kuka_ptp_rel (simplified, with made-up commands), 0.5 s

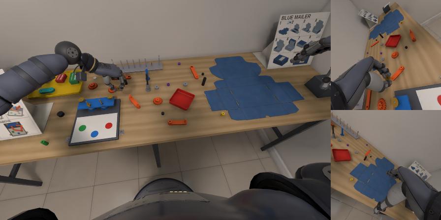R joints 45 122 -39 119 110 -51 8, 379 -478 1129, 0 0 -100, 100 0 0, 96, tips 15 -12 123, 21 106 124, 4 106 125, -13 107 122, -28 104 102. L joints 74 43 -77 84 -79 61 140, 580 147 937, 0 0 -100, -27 96 0, 9, tips 16 -33 125, 24 -56 126, 7 -57 125, -10 -42 56, -22 -42 51. Torso joints 696. Base. Camera 121 -10 1396, 55 -8 -83, -14 -99 0

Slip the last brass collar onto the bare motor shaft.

R: PTP_REL {A1 0.02, A2 0.08, A3 0.05, A4 0.16, A5 -0.05, A6 0.02, A7 0.14}
L: PTP_REL {A1 -0.60, A2 5.06, A3 0.42, A4 2.88, A5 -0.56, A6 -1.25, A7 2.45}
L: GRIP(0.0)
SET_base({forward 0.0, left 0.0, turn_left 0.05})
